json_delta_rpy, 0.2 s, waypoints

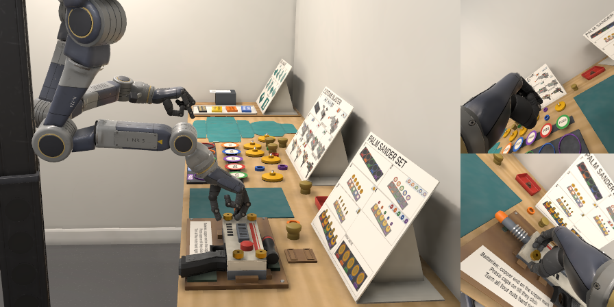R 385 -203 62, -1 0 -100, 100 -9 -1, 32, tips 15 24 125, 24 71 125, 6 71 125, -10 40 63, -21 39 58. L 410 275 219, 62 -17 -76, -74 20 -65, 0, tips 21 -44 80, 17 -48 125, 6 -44 74, -10 -40 66, -22 -39 59. Base. Camera -35 -1525 614, 30 92 -27, 95 -30 1

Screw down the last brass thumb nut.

{"right": {"position": {"x": -0.1, "y": 0.8, "z": 0.2}, "rotation": {"roll": 0.3, "pitch": -0.1, "yaw": 48.0}, "grip": 0.34, "thumb": {"thumb_x": 0.0, "thumb_y": 0.1, "thumb_z": 0.1}, "index": {"index_x": -0.5, "index_y": -0.8, "index_z": 0.0}, "middle": {"middle_x": 0.2, "middle_y": -0.9, "middle_z": 0.3}, "ring": {"ring_x": 0.0, "ring_y": 0.0, "ring_z": 3.3}, "little": {"little_x": 0.0, "little_y": 0.2, "little_z": 0.7}}, "left": {"position": {"x": -0.8, "y": 0.1, "z": 0.3}, "thumb": {"thumb_x": -0.4, "thumb_y": -0.1, "thumb_z": 0.6}, "index": {"index_x": -0.4, "index_y": -0.2, "index_z": -0.4}, "middle": {"middle_x": -0.3, "middle_y": 0.0, "middle_z": 1.2}, "ring": {"ring_x": 0.0, "ring_y": 0.0, "ring_z": -0.1}, "little": {"little_x": 0.0, "little_y": -0.1, "little_z": 0.3}}, "base": {"forward": -0.1, "left": -0.2, "turn_left": 0.0}}
